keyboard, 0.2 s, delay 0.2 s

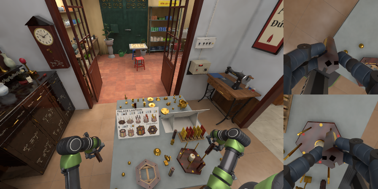R 499 756 393, 14 99 6, 52 -2 -85, 17, tips 0 -17 145, 12 15 146, -12 19 146. L -276 685 314, -11 98 14, 81 0 59, 17, tips 0 16 146, 12 -16 146, -12 -20 146. Base. Head -6 38. Camera 1841, 0 61 79, 100 0 0

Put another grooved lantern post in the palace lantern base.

R> f4 x15 L> x15
